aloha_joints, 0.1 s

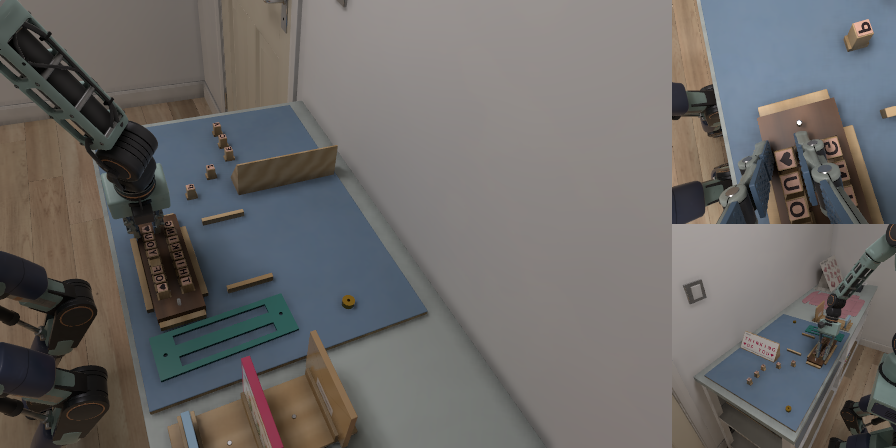R joints 48 28 23 129 15 36 -128, 360 -67 60, 0 36 -93, 100 0 0, 25. Torso joints 336. Base. Camera 351 -778 781, 37 59 -72, 90 -42 11
[0.834, 0.480, 0.407, 2.244, 0.255, 0.631, -2.241, 0.18, 0.336, 0.000, 0.000, 0.000]

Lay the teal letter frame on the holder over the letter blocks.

[0.813, 0.455, 0.384, 2.243, 0.278, 0.653, -2.257, 0.23, 0.336, 0.000, 0.000, 0.000]
